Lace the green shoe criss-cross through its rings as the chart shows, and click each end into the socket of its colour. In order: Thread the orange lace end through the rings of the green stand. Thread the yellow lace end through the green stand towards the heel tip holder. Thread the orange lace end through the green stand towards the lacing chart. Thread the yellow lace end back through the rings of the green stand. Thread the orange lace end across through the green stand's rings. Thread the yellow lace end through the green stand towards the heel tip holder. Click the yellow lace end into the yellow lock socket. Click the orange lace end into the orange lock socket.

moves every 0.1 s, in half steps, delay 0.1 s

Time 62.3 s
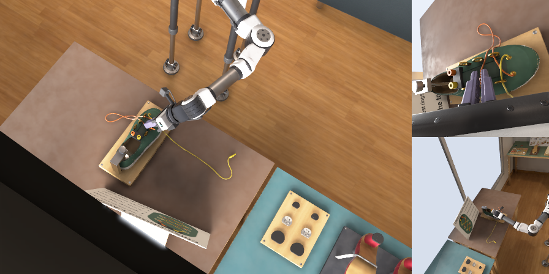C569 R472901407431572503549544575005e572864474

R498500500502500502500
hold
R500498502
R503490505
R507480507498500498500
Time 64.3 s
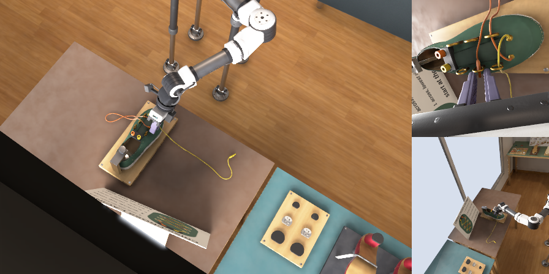C569 R478903403470590467547544576014e570838473

hold
hold
hold
hold
R507500497
R514498490
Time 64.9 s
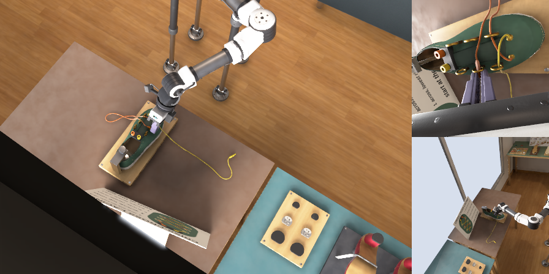C569 R479903402470590467547544576005e571838473

R526494483500498500500
R535484476499494504500
R540458471498486510500
R543432468495478513500
R544412462493470517500
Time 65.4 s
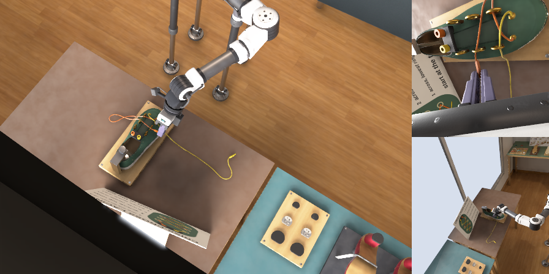C569 R487897396469588464539547579005e575837477

R542400459492466521500
R540396459490466522500
R540398461490466522500
R540396461492464523500
R540394459492464523500
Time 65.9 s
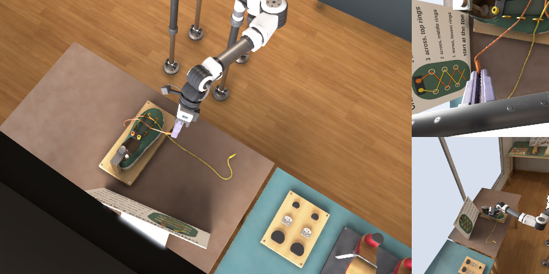C569 R498872386467579448507557582005e579830483

R540396459490464522500
R539396459490464522500
R537394458492464523500
R536396460492464523500e487486493
R534402462490466520500e486492489
